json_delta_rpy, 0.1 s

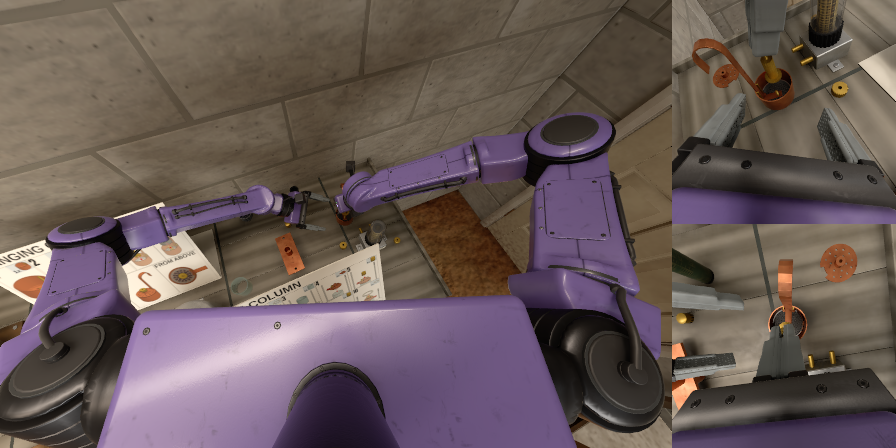R 464 -51 123, 36 12 -93, 31 -95 0, 3. L 452 29 88, 7 -80 -60, -93 17 -33, 88. Base. Head -2 66. Camera 110 -2 757, 41 -2 -91, -4 -100 0

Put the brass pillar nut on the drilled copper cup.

{"right": {"grip": 0.00}, "left": {"position": {"x": 3.0, "y": -3.7, "z": -8.2}, "rotation": {"roll": -2.0, "pitch": 3.7, "yaw": 2.2}}}
